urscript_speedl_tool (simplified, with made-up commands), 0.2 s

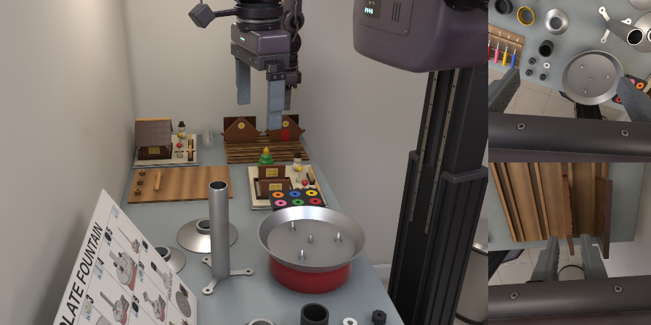R 139 516 1515, 0 100 0, -10 0 99, 24. L 20 239 688, 0 100 0, -36 0 93, 110. Base. Camera 665, 0 43 90, 100 0 0

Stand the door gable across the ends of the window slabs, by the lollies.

right: speedl(in_tool([-0.002, -0.003, 0.076, 0.00, 0.00, 0.00]), a=5)
right: rq_move(200)
left: speedl(in_tool([0.000, 0.000, 0.000, 0.00, 0.00, 0.00]), a=5)
left: rq_move(0)
set_base([0.000, 0.000, 0.00])
